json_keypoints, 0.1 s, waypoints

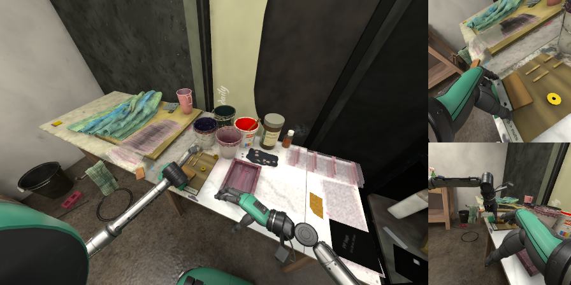R 329 61 93, -13 70 -70, 61 61 50, 96, tips 15 -12 123, 21 106 124, 4 106 125, -13 107 122, -28 104 102. L 444 305 39, 26 -8 -96, -31 -95 0, 65, tips 16 8 124, 15 -99 126, 6 -45 62, -10 -43 56, -22 -42 51. Base. Camera 140 26 595, 69 23 -69, 29 -96 -4
{"right": {"points": [344.6, -23.5, 176.8, 293.7, 25.3, 63.7, 364.2, 96.5, 122.1], "thumb": [15.0, -12.1, 123.1], "index": [21.1, 105.7, 124.2], "middle": [4.0, 106.3, 125.3], "ring": [-12.5, 106.7, 121.6], "little": [-28.1, 104.4, 102.2]}, "left": {"points": [412.6, 314.6, 154.6, 430.4, 264.2, 39.1, 457.1, 344.9, 39.2], "thumb": [15.9, 8.1, 124.3], "index": [15.1, -98.8, 125.9], "middle": [6.3, -45.2, 62.2], "ring": [-9.7, -42.5, 55.9], "little": [-22.1, -42.2, 51.1]}, "base": [0.0, 0.0, 0.000]}

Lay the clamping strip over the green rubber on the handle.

{"right": {"points": [345.1, -22.9, 177.9, 293.4, 24.9, 64.7, 364.3, 96.6, 122.0], "thumb": [14.9, -12.0, 123.1], "ring": [-12.6, 106.7, 121.6]}, "left": {"points": [413.0, 314.6, 167.3, 430.6, 263.8, 51.6, 457.6, 345.5, 51.9], "thumb": [16.1, 8.4, 124.5], "index": [15.1, -101.6, 125.7], "middle": [6.4, -44.4, 63.0], "ring": [-9.9, -42.0, 56.4], "little": [-21.8, -42.2, 51.1]}, "base": [-0.4, 0.5, 0.000]}
